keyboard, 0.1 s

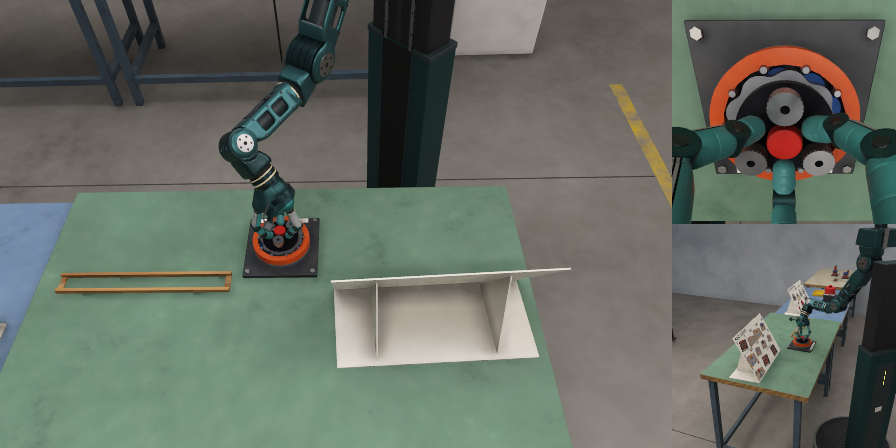R -169 982 798, 0 100 0, -86 0 51, 33, tips 0 -25 152, 21 12 153, -22 12 152. Base. Camera 1859, -3 77 64, 100 4 0

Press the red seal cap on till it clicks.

> r5
